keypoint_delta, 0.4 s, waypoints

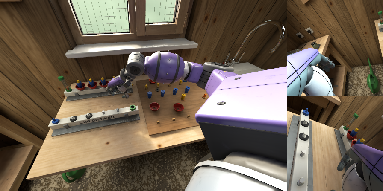R -132 380 381, 0 100 0, -94 0 33, 28, tips 16 17 107, 16 76 107, 6 44 74, -10 40 66. L -477 134 -107, 0 100 0, 69 0 -72, 96, tips 15 12 123, 21 -106 124, 4 -106 125, -13 -107 122. Base. Head -44 44. Camera 475, 0 70 72, 100 0 0

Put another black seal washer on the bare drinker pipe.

R623519583498500520502499481t500499500i500500500m500500500r500500500 L500500500500500500500500500 B500500500
